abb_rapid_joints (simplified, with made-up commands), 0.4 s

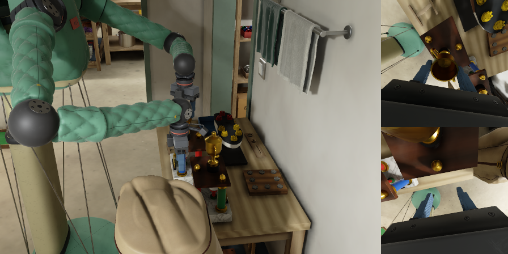R joints 35 73 -61 121 65 -77 41, 562 -432 213, 0 0 -100, 9 -100 0, 59. L joints 61 12 -82 107 63 -99 144, 588 -179 290, 0 0 -100, 81 -59 0, 59. Torso joints 945. Base. Camera 548 -1619 980, 4 88 -46, 100 -4 0
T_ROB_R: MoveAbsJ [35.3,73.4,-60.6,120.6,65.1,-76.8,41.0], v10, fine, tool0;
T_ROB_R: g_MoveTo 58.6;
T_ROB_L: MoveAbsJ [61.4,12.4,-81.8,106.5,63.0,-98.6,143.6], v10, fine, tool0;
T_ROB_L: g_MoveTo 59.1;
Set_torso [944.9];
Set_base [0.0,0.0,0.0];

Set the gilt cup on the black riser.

T_ROB_R: MoveAbsJ [35.3,73.4,-60.6,120.5,65.1,-76.7,40.9], v10, fine, tool0;
T_ROB_L: MoveAbsJ [67.6,13.0,-88.4,106.6,67.5,-92.4,93.8], v80, fine, tool0;
T_ROB_L: g_MoveTo 49.2;
